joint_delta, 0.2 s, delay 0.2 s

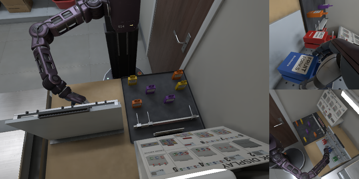R joints 82 69 -93 82 132 -38 -114, 575 -317 1009, 67 -3 -74, 4 100 0, 63, tips 13 1 105, 18 77 105, 3 77 105, -10 77 102, -23 78 90. Torso joints 713. Base. Camera 881 -136 1768, -44 13 -89, 21 98 4

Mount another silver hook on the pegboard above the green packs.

R532573498609449496569499t500501500i500500500m500500500r500500500l500500500 B500500500
